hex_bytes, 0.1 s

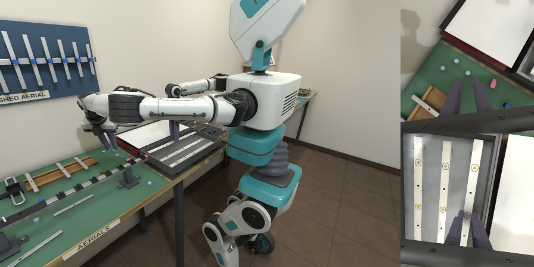R -122 452 885, 0 100 0, -75 1 66, 19. L -400 434 760, -1 93 38, 100 0 1, 26. Base. Camera 1306, 1 42 91, 100 -3 0

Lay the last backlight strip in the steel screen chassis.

8018008158058057F8FFF800800800800800800CCD800800800
